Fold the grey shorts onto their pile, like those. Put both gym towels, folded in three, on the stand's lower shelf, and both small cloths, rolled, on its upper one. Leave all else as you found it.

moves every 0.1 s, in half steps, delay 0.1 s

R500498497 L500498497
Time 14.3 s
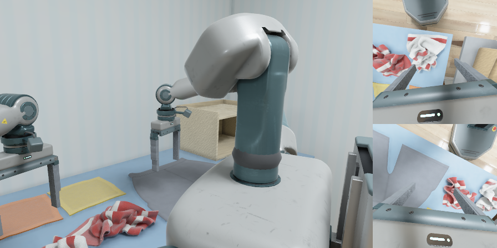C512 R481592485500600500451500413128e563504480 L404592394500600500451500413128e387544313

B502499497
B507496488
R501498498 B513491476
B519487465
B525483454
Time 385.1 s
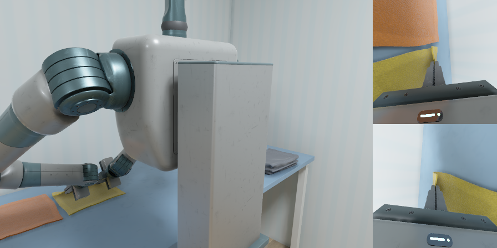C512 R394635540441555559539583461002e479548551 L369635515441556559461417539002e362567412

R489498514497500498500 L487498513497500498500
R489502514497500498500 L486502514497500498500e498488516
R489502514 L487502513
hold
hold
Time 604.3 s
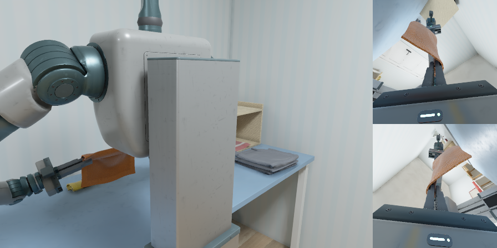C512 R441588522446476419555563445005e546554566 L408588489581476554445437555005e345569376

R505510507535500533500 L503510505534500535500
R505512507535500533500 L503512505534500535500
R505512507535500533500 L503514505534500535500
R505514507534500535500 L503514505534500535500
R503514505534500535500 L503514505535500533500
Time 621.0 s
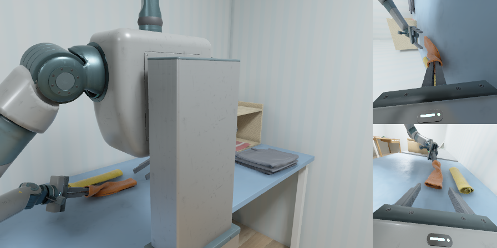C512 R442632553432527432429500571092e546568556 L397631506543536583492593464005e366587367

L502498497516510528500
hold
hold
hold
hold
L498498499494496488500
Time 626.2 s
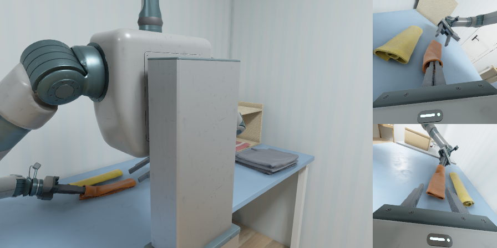C512 R436629541426531440433481572074e555566554 L393632510579533551558434453005e351577398

R473502460
R486500479502500501494
hold
R501500496500500500494
hold
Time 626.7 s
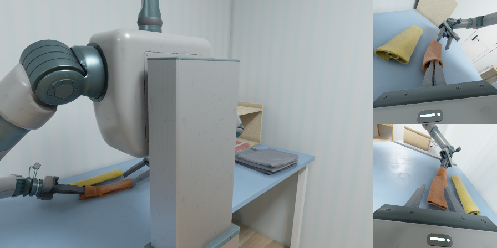C512 R431630534426531440434480572062e553569552 L392632510579533551558434452005e351577398

hold
R500506500
R502512501
R504518501
R504518501
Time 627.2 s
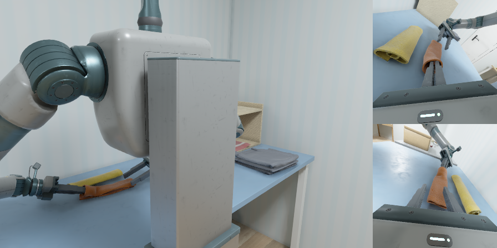C512 R431631534426531440433480572056e553569552 L392632510579533551558434453005e351577398

R503514500
hold
hold
hold
hold
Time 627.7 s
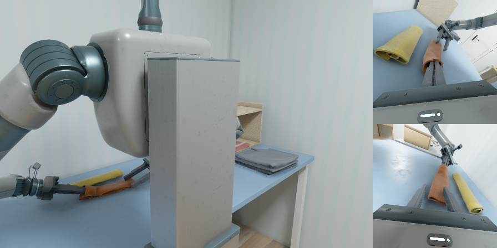C512 R432634534426531440433480572056e552571551 L393632510579533551558434453005e351577398

hold
R501500498
R501502498
R501504498
R500504497
R500504497
R500504497
R501504498
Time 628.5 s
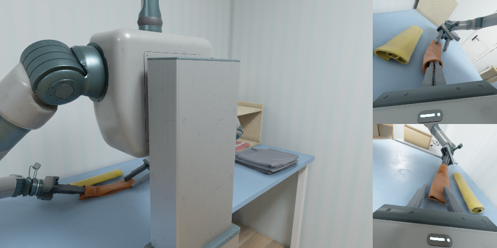C512 R432634534426531440433480572056e552571551 L393632510579533551558434453005e351577398

R501504498
R501504498
R501504498
R500504500
hold
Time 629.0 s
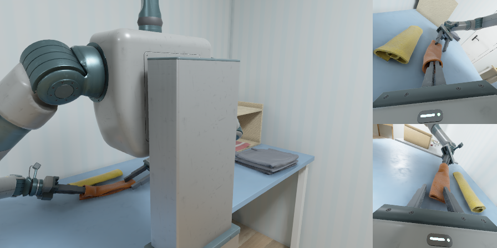C512 R432636534426531440433480572056e551572550 L393632510579533551558434453005e351577398

R500502497
hold
hold
R500500500500500500494
R497498500
R496498502500500500496
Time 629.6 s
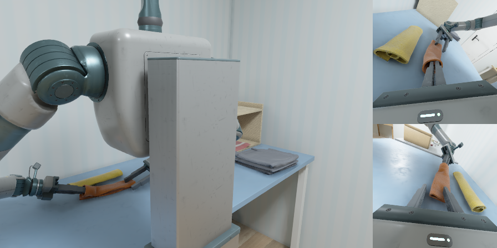C512 R432636534426531440434480572049e551572550 L393632510579533551558434453005e351577398

R495498503
R498498503501500498496
R498498503
R498498503501500498496
R496498502
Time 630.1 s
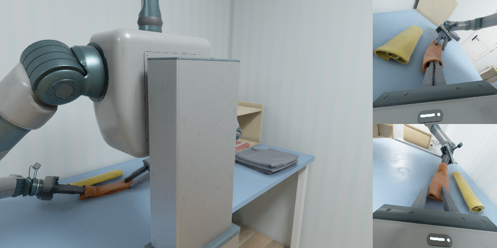C512 R431636535426531440433480572041e550572551 L393632510579533551558434452005e351577398

R496498502500500500495
R496498502
R496498502500500500496
R495498503
R496498502500500500496
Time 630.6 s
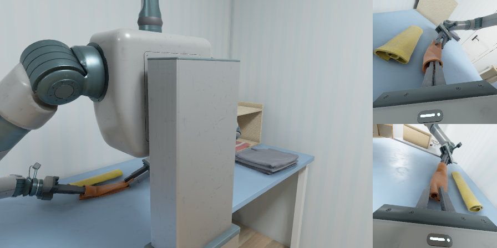C512 R430635536426531440434480572029e550572551 L393632510579533551558434452005e351577398

R495498503
R498500503501500498495
R496498505
R498498503501500498495
R496498505
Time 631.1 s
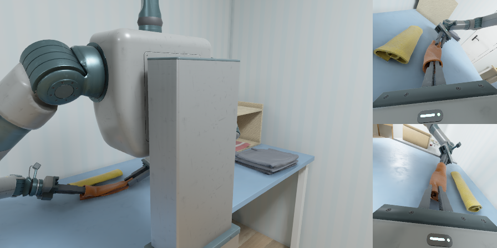C512 R429635537426531440433480572020e549573551 L392632510579533551558434453005e351577398

hold
hold
R498500499500502500500
hold
hold
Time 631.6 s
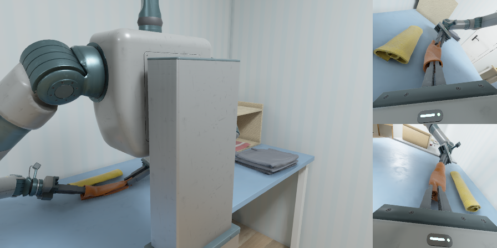C512 R429635538426531440433480572017e548573552 L393632510579533551558434453005e351577398

hold
R501498498500500500494
R500498500
hold
hold
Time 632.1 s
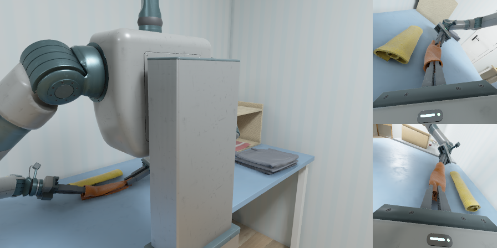C512 R429635538426530440434480572014e548573551 L393632510579533551558434453005e351577398

hold
R501500498501500498504
R500498500
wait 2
R500498500
hold
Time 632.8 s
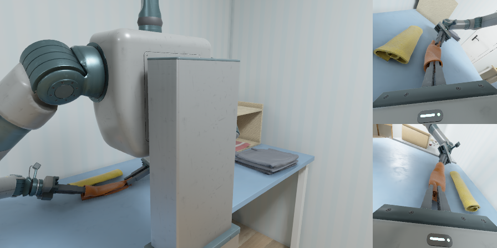C512 R428635538426531440434480572013e548572552 L393632510579533551558434453005e351577398

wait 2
R500490497 L501488498
R500478497 L502478497498500499500
R501468496498500499504 L501470496497500498500
R501464496 L501468496497500495500
R501462496 L499468494495498493500
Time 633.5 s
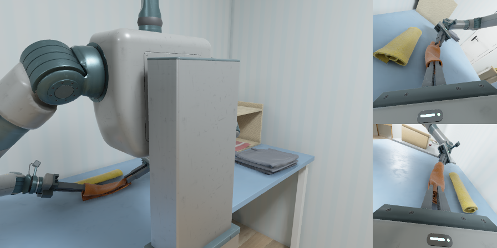C512 R428632538426531440434480572013e549571552 L393629510580533551557433453005e350576397

R501462496e509478515 L499466494495498491500
R501462496e509476515 L501466493493498489500
R502462494498500499500 L501466493492500488500
R502462494 L501464493492500488500
R501464493498502499500 L501464493492498488500
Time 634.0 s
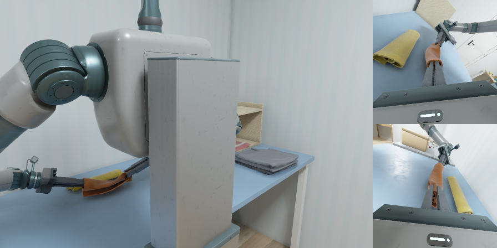C512 R429624537426531440434481572013e552566555 L393623509581530550553427457005e348574396

R501464493497502500500 L502464491490498487500
R501464493 L502466491491498485500
R501462493497500498500 L503464490490498484500
R501462493 L503464490488498483500
R501460493497500498500 L503462490485498480500
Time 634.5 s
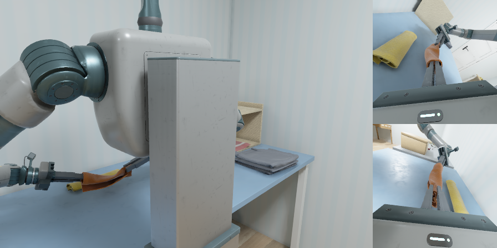C512 R428617536426531440434483573013e554562557 L393616508583525550547420463005e346572394

R502458491 L503460487483498476500
R503456490497500498500 L504458485481498472500
R504454485 L505456484479498468500
R504456485497498498500 L505456484478498467500
R505458484 L507458482475500464500
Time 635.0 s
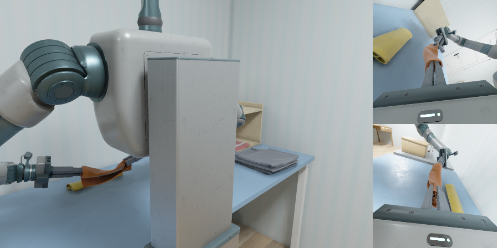C512 R429609535426531440434486574013e556557559 L393608506586516548532408475005e345570393

R504460483497498498500 L506460479473500463500
R505464484497498498500 L506462479472500462500
R504468483 L506464479470500463500
R504474483497498498500 L508466481470500463500
R504480483 L508470481471500466500
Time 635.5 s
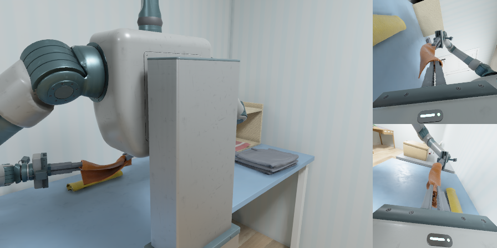C512 R430601532428531438433488573013e558553561 L395600502588503547507400494005e344570391

R505486484497500498500 L506474479469500468500
R507490482 L506476479469500468500
R507494482 L507478478468500467500
R506494479498498499500 L510478478468500467500e497494485
R505494481 L507480478469500468500
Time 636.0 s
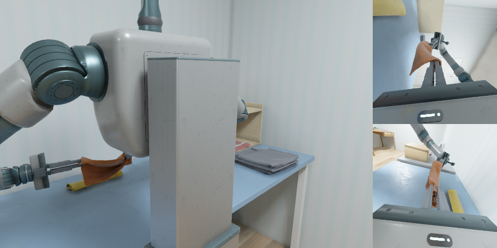C512 R431599528428531438433490573013e559552561 L396595498588493547483403516005e344569387

R504496485 L504486485477500477500
R502498491498500499500 L502492491
hold
R501498498
hold
hold
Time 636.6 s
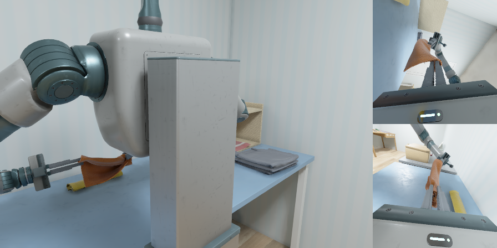C512 R431599526429531437432492573013e560551561 L397593496587488549471408528005e344568385

hold
R503498493 L503494490489500488500
R504498485 L505488484477500477500
R506496479 L507484478468500469500
R507496478498498499500 L509482476466500465500
R507496478 L510484475465500464500
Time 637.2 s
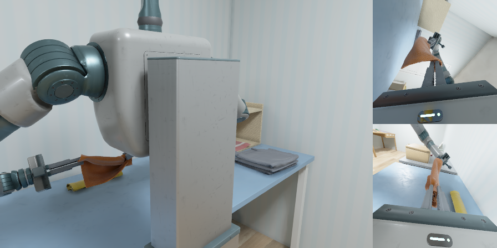C512 R432598524429531437432492573013e560551561 L397591494585484551461416539005e344568383

R506498479 L510486475465500464500
R507498478498500499500 L509488476465500464500
R509498479498500499500 L507488475466500465500
R509496479 L509488476465500464500
R509498479500498497500 L509490476465500464500
